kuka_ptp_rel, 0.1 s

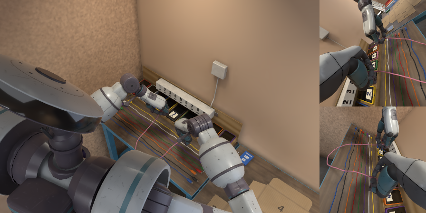R joints 35 44 -39 119 47 -69 -2, 561 -132 111, 4 -7 -100, 65 76 -3, 0, tips 24 45 133, 27 70 136, 9 55 80. L joints 38 23 -28 103 59 -75 -51, 655 37 136, 26 -8 -96, -12 99 -11, 0, tips 24 -48 133, 28 -66 136, 9 -54 87. Torso joints 554. Base. Camera -199 -361 1177, 62 29 -72, 41 -91 -1

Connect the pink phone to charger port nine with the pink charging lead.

R: PTP_REL {A1 1.29, A2 -0.18, A3 -0.49, A4 -2.32, A5 4.64, A6 0.88, A7 -5.60}
L: PTP_REL {A1 0.01, A2 -0.07, A3 -0.06, A4 0.03, A5 -0.10, A6 -0.01, A7 0.09}
